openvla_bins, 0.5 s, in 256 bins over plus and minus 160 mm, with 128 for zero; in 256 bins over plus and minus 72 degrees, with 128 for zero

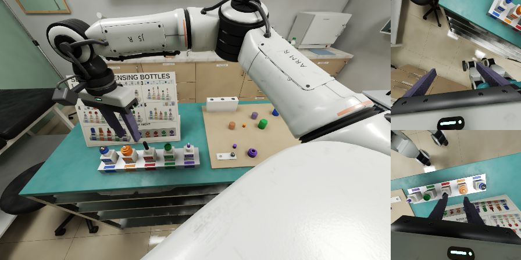R -218 16 426, -1 69 72, -96 -20 19, 50. L -404 198 130, 0 69 72, 81 -42 41, 128. Base. Head -36 46. Camera 481, 0 -69 -72

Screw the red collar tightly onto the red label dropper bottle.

221 122 137 128 102 102 99 128 128 128 128 128 128 255 128 128 128 128 128
